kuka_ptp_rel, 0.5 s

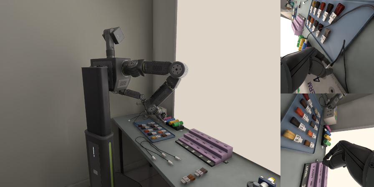R joints -46 95 -51 136 -55 -75 92, 177 -395 161, 22 -53 -82, 93 37 1, 0, tips 12 33 104, 15 42 105, 6 37 58, -8 34 51, -18 34 46. L joints 48 6 -80 58 64 -47 -81, 511 -63 60, 48 7 -87, 44 84 31, 3, tips 13 -27 105, 15 -48 106, 5 -38 53, -9 -36 47, -19 -35 43. Torso joints 876. Base. Camera -735 -809 574, 81 56 -19, 56 -83 -2

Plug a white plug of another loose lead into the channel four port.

L: PTP_REL {A1 -0.01, A2 -0.45, A3 0.14, A4 -1.00, A5 0.55, A6 0.02, A7 -0.95}
L: GRIP(0.4)
L: SET_thumb({thumb_x 0.5, thumb_y 8.1, thumb_z 2.2})
L: SET_index({index_x -2.3, index_y -7.7, index_z 3.7})
L: SET_middle({middle_x 0.0, middle_y 0.1, middle_z 1.6})
L: SET_ring({ring_x 0.2, ring_y 1.1, ring_z 2.4})
L: SET_little({little_x 0.8, little_y 0.0, little_z 2.1})
